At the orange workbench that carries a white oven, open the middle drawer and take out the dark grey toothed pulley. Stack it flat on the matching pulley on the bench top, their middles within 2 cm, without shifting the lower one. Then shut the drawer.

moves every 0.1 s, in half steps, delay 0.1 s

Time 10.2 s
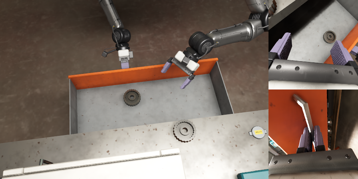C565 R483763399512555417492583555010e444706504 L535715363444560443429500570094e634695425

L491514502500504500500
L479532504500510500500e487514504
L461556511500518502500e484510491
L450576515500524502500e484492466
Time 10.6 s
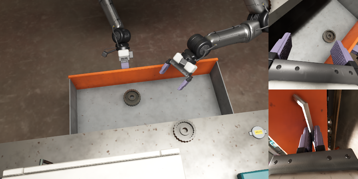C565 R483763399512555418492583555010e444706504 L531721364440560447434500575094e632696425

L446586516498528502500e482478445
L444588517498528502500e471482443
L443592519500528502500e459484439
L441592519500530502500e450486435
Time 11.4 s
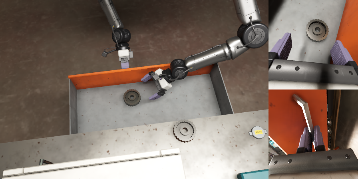C565 R483763399512556418492583555010e444706504 L509757371423558473467500594094e616692404

L461542502500516500500
L472524498500510500500
L488510500
hold
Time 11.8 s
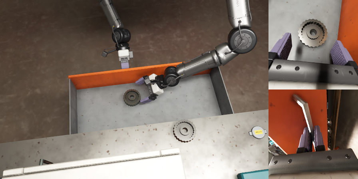C565 R483763399512556418492583555010e444706504 L501765371420557481477500597094e603692397

hold
hold
L488508498
L475516495
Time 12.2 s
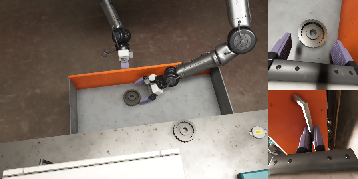C565 R483763399512556418492583555010e444706504 L501765371420557481477500597094e602692397

L465522493
L465526493
L467526493
L467524493
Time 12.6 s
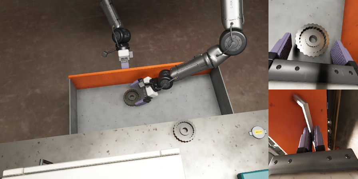C565 R483763399512556418492583555010e444706504 L494769369420557481477500597094e595694397

L475518493
L480514496
L490508498
hold
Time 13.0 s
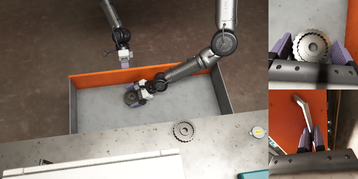C565 R483763399512556418492583555010e444706504 L489773368420557481477500597094e588696397

hold
L502500502500500500460
L500500502500500500460
L500500500500500500460
L500500500
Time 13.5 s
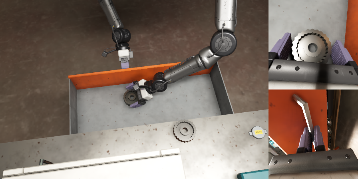C565 R483763399512556418492583555010e444706504 L489773368420557481477500597094e587697397

hold
L500500502500500500490
L500498500500500500490
L500484500500500500490
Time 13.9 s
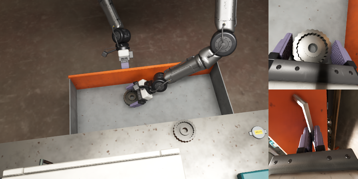C565 R483763399512556418492583555010e444706504 L489773368420557481477500597089e587697397

L500462498
L505430493500494500500
L513404486500486502500e560480496
L522392480500476502500e567490509
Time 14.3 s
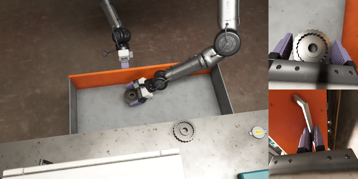C565 R483763399512556418492583555010e444706504 L489766367421558480475500597088e591693395

L525392476500472502500e562498518
L526392473500470502500e551500518
L528394473500470502500
L528392471500468500500
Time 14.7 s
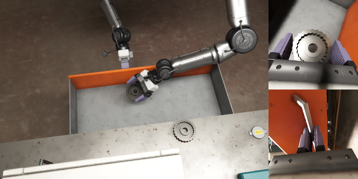C565 R483763399512556418492583555010e444706504 L495744363426558465457500590088e604692398

L528394471500468500500
L533396466500466502500
L543404460500466502500e520488500
L557422450500464500500e520488502
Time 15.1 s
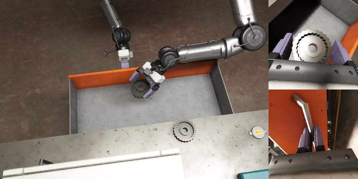C565 R483763399512556418492583555010e444706504 L503719355438558447435500576088e612688398

L567442442498462500500e522486502
L577464432498462502500
L584482427500462502500
L589496424500464500500
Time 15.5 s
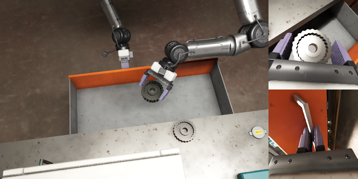C565 R483763399512556418492583555010e444706504 L515709345452557434419500559088e615686399

L588500428500466500500
L581502433498468500500
L569502442498474500500
L549502461500482500500
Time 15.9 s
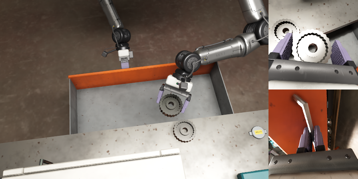C565 R483763399512556418492583555010e444706504 L533709330470557424407500537088e620684400

L531500476500488500500
L512498490
L503498496
L500498500500500500500
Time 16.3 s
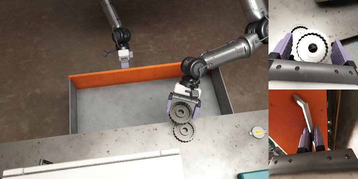C565 R483763399512556418492583555010e444706504 L540710323478557421404500527088e622684401

hold
L500498500
L504502491
L509508477
L516514462
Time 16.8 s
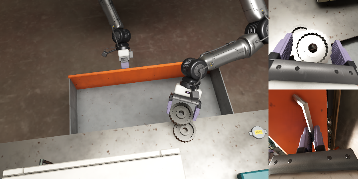C565 R483763399512556418492583555010e444706504 L541710322478557421404500527088e622683401

L520518453
L520520453
L516520462
L511518478
